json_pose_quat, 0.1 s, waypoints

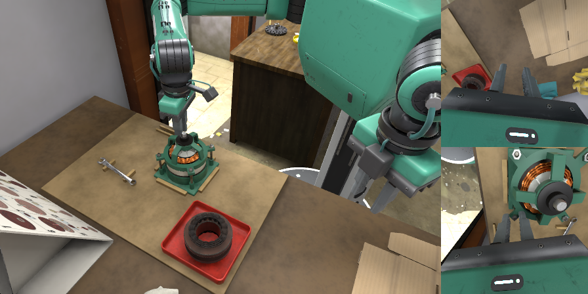R 554 -82 917, 0 0 -100, 71 70 -1, 17. L 406 352 1061, -1 0 -100, 0 100 0, 30. Base. Camera 754 502 1446, -35 -63 -69, -89 46 2
{"right": {"position": [0.554, -0.082, 0.917], "rotation": [0.001, -0.388, -0.922, 0.002], "gripper": 0.017}, "left": {"position": [0.406, 0.352, 1.061], "rotation": [0.004, 0.001, -1.000, 0.000], "gripper": 0.030}, "base": [0.000, 0.000, 0.000]}

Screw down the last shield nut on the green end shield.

{"right": {"rotation": [0.003, -0.256, -0.967, 0.003]}, "left": {"rotation": [0.001, 0.000, -1.000, 0.000]}}
